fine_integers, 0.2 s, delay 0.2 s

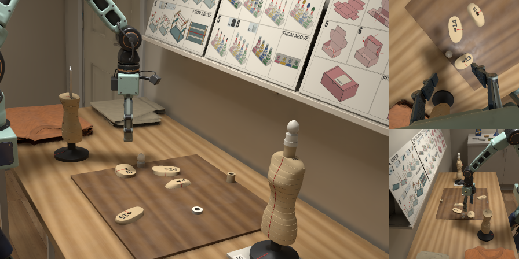R 458 73 131, 1 -1 -100, -40 -92 1, 95. Base. Camera -115 -1189 634, 51 79 -33, 85 -52 7
45756,7287,13077,30661,-6362,244,9523,0,0,0

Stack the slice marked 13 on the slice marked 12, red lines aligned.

44524,4518,8600,31413,-1423,-57,9512,18,-14,0
